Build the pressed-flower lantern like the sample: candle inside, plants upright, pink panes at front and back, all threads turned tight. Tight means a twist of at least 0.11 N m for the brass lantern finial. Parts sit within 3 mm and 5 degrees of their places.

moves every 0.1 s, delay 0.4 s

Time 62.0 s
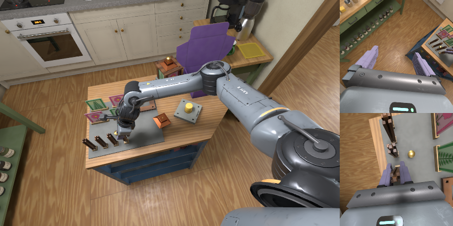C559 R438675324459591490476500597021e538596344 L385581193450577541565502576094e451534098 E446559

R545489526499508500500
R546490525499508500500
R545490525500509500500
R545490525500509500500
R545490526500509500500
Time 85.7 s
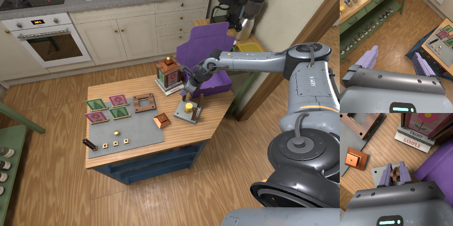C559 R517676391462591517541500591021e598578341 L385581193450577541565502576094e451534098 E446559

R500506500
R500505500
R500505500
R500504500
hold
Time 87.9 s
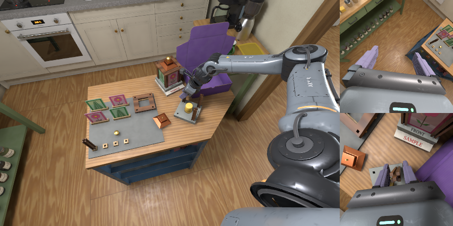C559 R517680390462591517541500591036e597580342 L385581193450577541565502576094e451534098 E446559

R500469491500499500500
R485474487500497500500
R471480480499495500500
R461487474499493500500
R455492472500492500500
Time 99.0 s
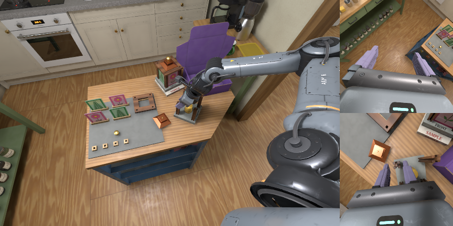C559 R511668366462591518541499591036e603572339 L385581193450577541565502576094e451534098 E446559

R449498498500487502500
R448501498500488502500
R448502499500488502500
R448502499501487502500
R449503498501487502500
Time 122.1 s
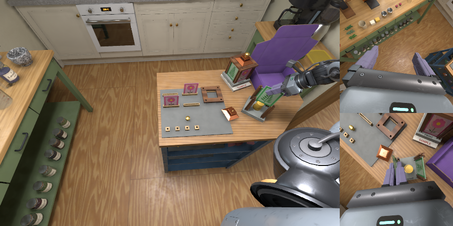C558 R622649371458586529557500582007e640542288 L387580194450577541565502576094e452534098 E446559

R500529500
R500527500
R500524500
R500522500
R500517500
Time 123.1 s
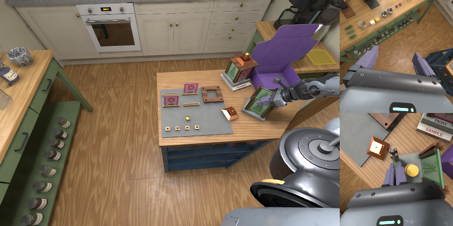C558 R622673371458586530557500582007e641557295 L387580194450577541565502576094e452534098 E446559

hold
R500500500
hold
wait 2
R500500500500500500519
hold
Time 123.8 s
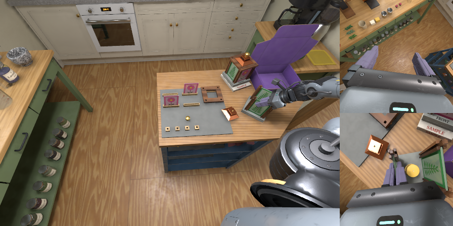C558 R622675371458586530557500582007e641559297 L387580194450577541565502576094e452534098 E446559

hold
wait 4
R503494497
R508486494
R512479492
R512473491
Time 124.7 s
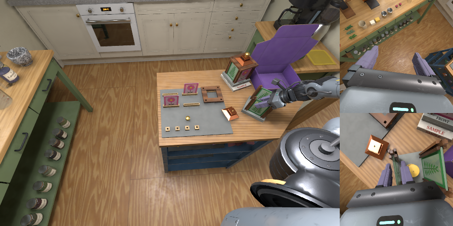C558 R622675371458586530557500582026e641559297 L387580194450577541565502576094e452534098 E446559

R504474496500499500500
R492479502500497500504
R476483510500494500500
R463485515500491500500e494494513
R455489520500490500500
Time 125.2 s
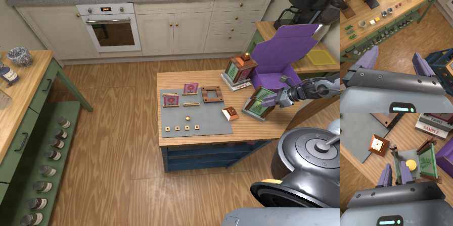C558 R626666367458586530557499582026e642551292 L387580194450577541565502576094e452534098 E446559

R452493521500489500500
R451496521500489501500
R451498521500489501500
R452501522500490500500e486511530
R452502522500490500500e485514530
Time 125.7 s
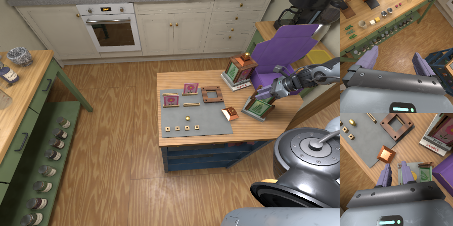C558 R612657373455586524546499589030e639546296 L387580194450577541565502576094e452534098 E446559

R452503521500489500500e482515531
R452504521500489500500
R451505522500490500500
R452506522500490500500
R452507521500490500500
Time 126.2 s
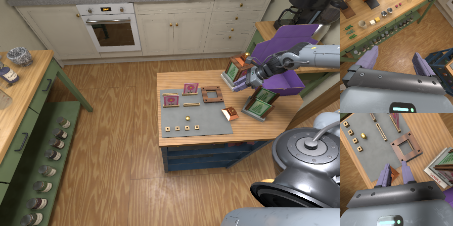C558 R587656384451586515529499596030e631550313 L387580194450577541565502576094e452534098 E446559

R452508520500490500500
R455509519500490500500
R458510517500492500500
R468509512501495500500
R480509506501497500500
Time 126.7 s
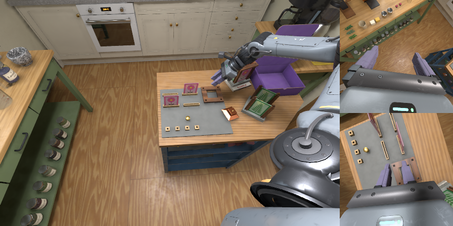C558 R558659397448586503507500600030e617561331 L387580194450577541565502576094e452534098 E446559

R491506503
hold
R500500501
hold
R500501500
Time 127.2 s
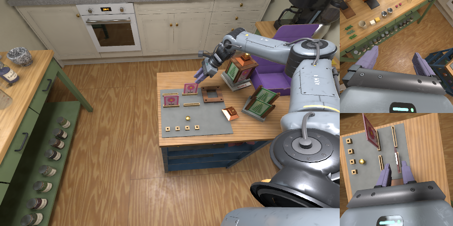C558 R538664405448585497493500600030e601576341 L387580194450577541565502576094e452534098 E446559

R497505500
R494511499
R491516499
R488520499
R487520500500501499500
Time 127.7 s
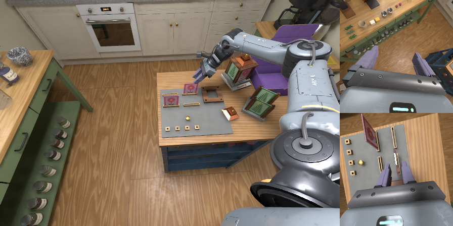C558 R537665405448585497493499600030e600576341 L387580194450577541565502576094e452534098 E446559

R489518500
R491514500
R494512499
R496507499
hold
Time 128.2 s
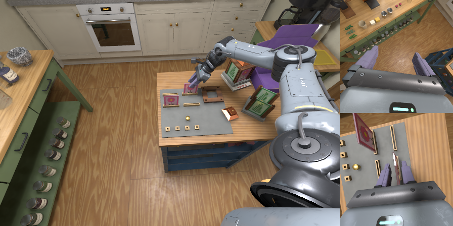C558 R531675405449586497494500600030e595581343 L387580194450577541565502576094e452534098 E446559

hold
R500499501500500500470
hold
R500500500
hold
hold
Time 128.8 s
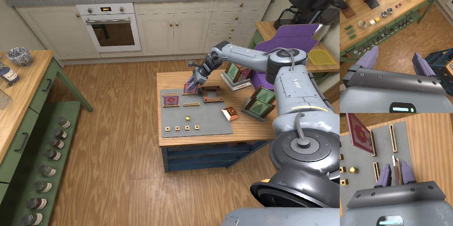C558 R529679405449586497494500600030e592585344 L387580194450577541565502576094e452534098 E446559

hold
hold
hold
R500497500
R500488500
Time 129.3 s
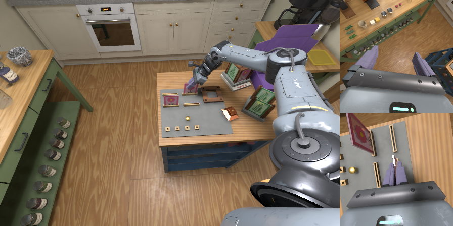C558 R529679405449586497494500600008e592585344 L387580194450577541565502576094e452534098 E446559

R502480500
R507477499500502500500
R514478497500506500500
R522480495500512500500
R528482494500516501500
R530483493499517501500
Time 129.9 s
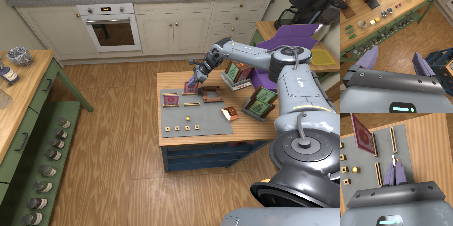C558 R529674405449586497494500600007e594582343 L387580194450577541565502576094e452534098 E446559

R531484492499518500500e528471481
R531485493500518500500
R531486493500518501500
R532487493500518500500
R532487493500518500500
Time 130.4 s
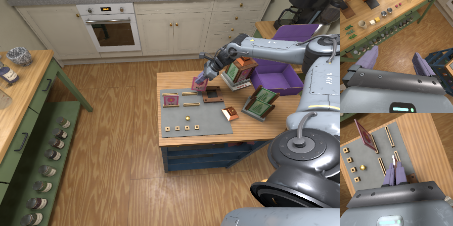C558 R540664402449586508514500599007e610567336 L387580194450577541565502576094e452534098 E446559

R532487493500518500500
R532487493500518500500
R532488493500518500500e516485476
R532489493500518500500e515487476
R533489492500518500500e513488477
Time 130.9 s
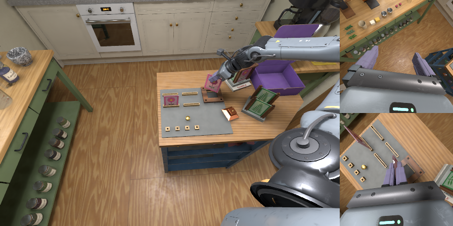C558 R559655398456586526551500586007e622554324 L387580194450577541565502576094e452534098 E446559

R533489492500518500500
R532490492499518500500
R533491492499518500500
R533490493500518500500
R533491492500518500500
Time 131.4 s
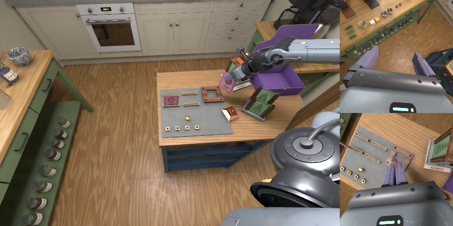C558 R578649394468586540578500563007e630546311 L387580194450577541565502576094e452534098 E446559

R533492491500518500500
R533492491500519500500e506495481
R534492492500519500500
R533493491500518500500
R533494491500518499500
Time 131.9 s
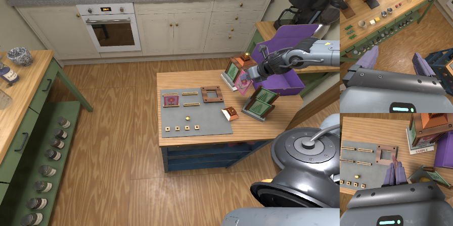C558 R596643389483586549595500532007e634540300 L387580194450577541565502576094e452534098 E446559

R533495491500518499500
R533495491500518500500
R534496491500518500500e503499490
R534498490500518500500
R533500490500518500500
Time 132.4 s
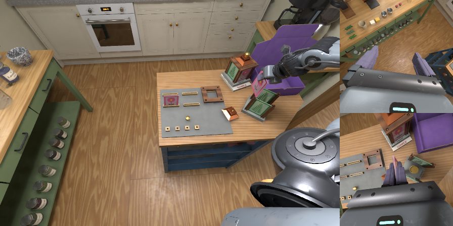C558 R614639384501586552600500497007e637536291 L387580194450577541565502576094e452534098 E446559

R532501490499518500500
R531503490499517500500
R527507492500514499500
R519509494500510499500
R510510497500505500500
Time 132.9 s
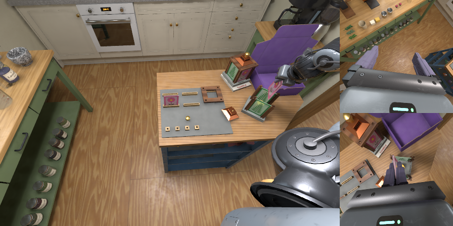C558 R633638379519585548593501463007e638535286 L387580194450577541565502576094e452534098 E446559

R503510499
hold
hold
hold
hold
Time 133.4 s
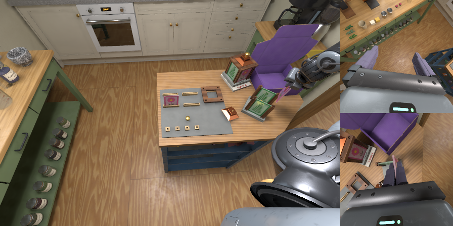C558 R646642375529586542582500443007e638536288 L387580194450577541565502576094e452534098 E446559

hold
hold
R499500500
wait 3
R500500499
R501501499
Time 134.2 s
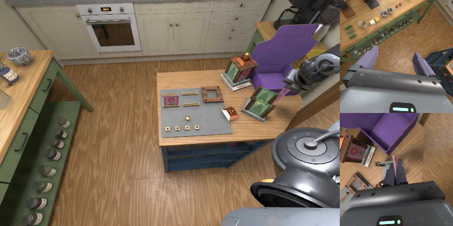C558 R645643375529586542582500443007e638536288 L387580194450577541565502576094e452534098 E446559

R501503499
R500505500
R500505500e502506500
R500505500
R500506499
R500506500
R500505500
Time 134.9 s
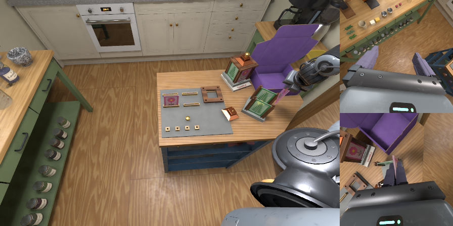C558 R645644375529586543582500443007e638537288 L387580194450577541565502576094e452534098 E446559

R499505500
R499505500
hold
hold
hold
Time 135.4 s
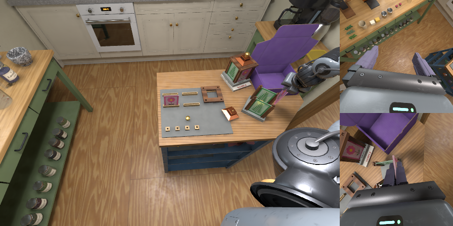C558 R646647375529586542582500443007e639539289 L387580194450577541565502576094e452534098 E446559

R500509500
R500519500
R500526500
R501528501
R500528501
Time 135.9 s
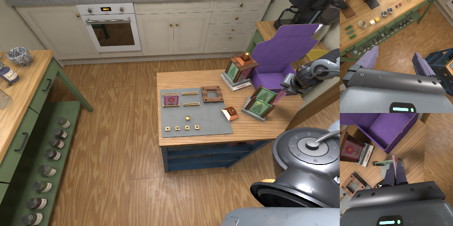C558 R645649375529586543582500443007e639540290 L387580194450577541565502576094e452534098 E446559

R500527500e500516512
R500525499e500515510
R500522500e499513510
R499517500
R500511500
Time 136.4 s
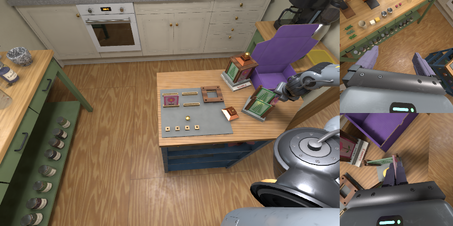C558 R645664375529586542582500443007e638546296 L387580194450577541565502576094e452534098 E446559

R500508500
R500506500
R500503500
R500501500
hold
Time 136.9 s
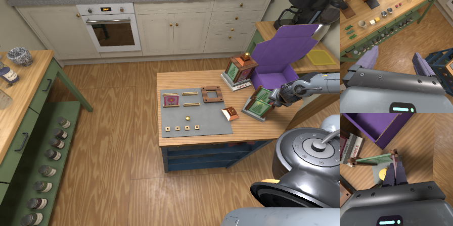C558 R645674375529586542582500443007e638553301 L387580194450577541565502576094e452534098 E446559

hold
R500501500500500500519
hold
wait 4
R499495498
R496487494
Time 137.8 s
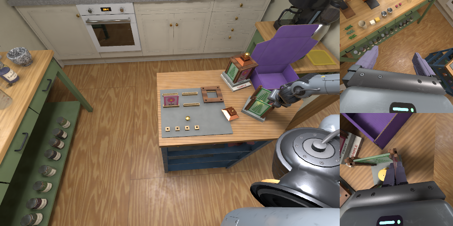C558 R645675375529586542582500443008e638554302 L387580194450577541565502576094e452534098 E446559

R493478490
R490471486e505482478
R485470488499498500504e503482480
R478475495499493500500e501485485
R471482501500489500500
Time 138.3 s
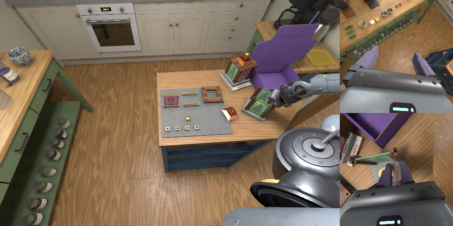C558 R645673374529586542582500443026e638552301 L387580194450577541565502576094e452534098 E446559

R466488502500485500500
R462493504500482500500
R461496505500481500500
R462498505500481500500
R462498505500481501500e499502504
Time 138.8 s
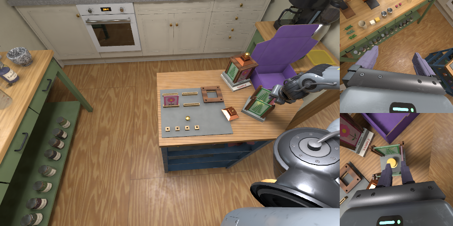C558 R634658369525586545587500451026e639543292 L387580194450577541565502576094e452534098 E446559

R462499505500482501500e499504506
R462500505500482500500e498504509
R462501505500481500500e497504511
R462501505499481500500e496505513
R462501505499482500500
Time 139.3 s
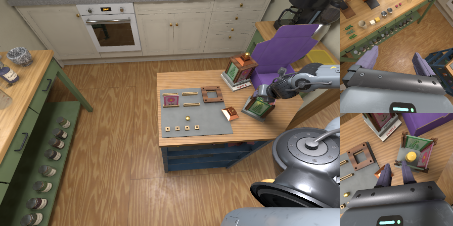C558 R613656372508586550599500485030e638541293 L387580194450577541565502576094e452534098 E446559

R462502504500482501500
R463502504500481501500
R463502504500481500500
R463502504500482500500
R463502504500482500500e494511516
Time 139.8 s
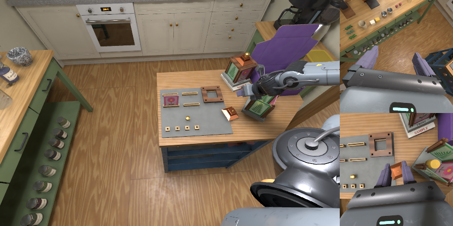C558 R592656375490587549598499520030e636544300 L387580194450577541565502576094e452534098 E446559

R463502504500482500500
R462502504500481500500
R463502504500481500500
R463502503500482500500
R464502503499482500500
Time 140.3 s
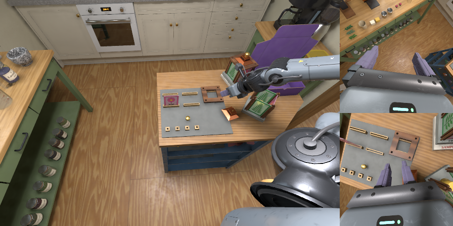C558 R571657377473586543584500553030e632548309 L387580194450577541565502576094e452534098 E446559

R464503503499481500500
R463503503500482500500
R463502503500482500500
R463502503500482500500
R464503503500481500500
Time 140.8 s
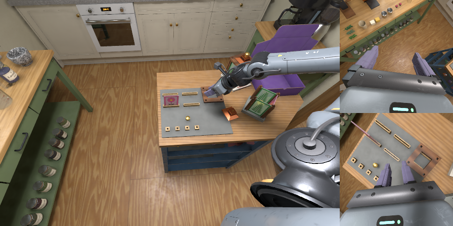C558 R550659379460587530560500580030e626554320 L387580194450577541565502576094e452534098 E446559

R463503502500481500500
R463503503500482500500
R464504503500483500500
R465506502500483500500
R470507502500487499500
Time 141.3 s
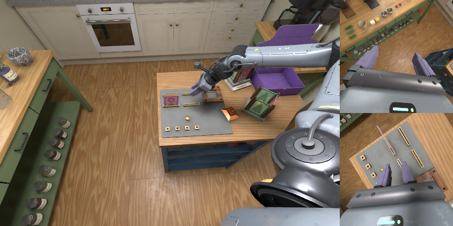C558 R530660381452587514528500596030e616563332 L387580194450577541565502576094e452534098 E446559

R478508502500493499500
R488506501500497500500
R496503500
hold
R500500500
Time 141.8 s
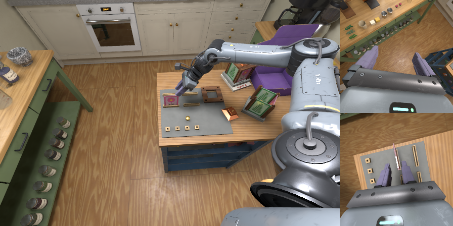C558 R510663382451587498496500600030e601575341 L387580194450577541565502576094e452534098 E446559

hold
R498503500
R495509500
R492515499
R490519499
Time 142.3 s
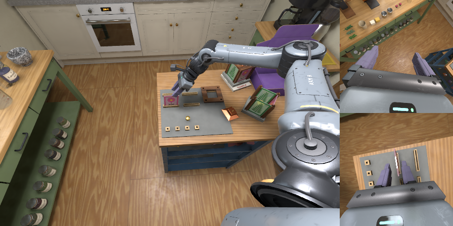C558 R507665382451587496494500600030e597577343 L387580194450577541565502576094e452534098 E446559

R489521499
R489519500e486508504
R491516500
R493512500501501500500
R496509499
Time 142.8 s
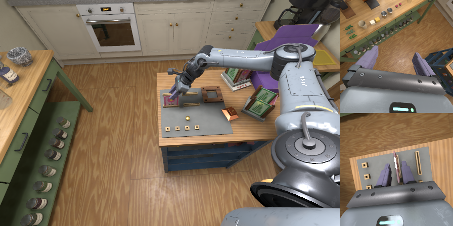C558 R503672382451587496494501600030e594580344 L387580194450577541565502576094e452534098 E446559

hold
hold
R500500500500500500470
hold
hold
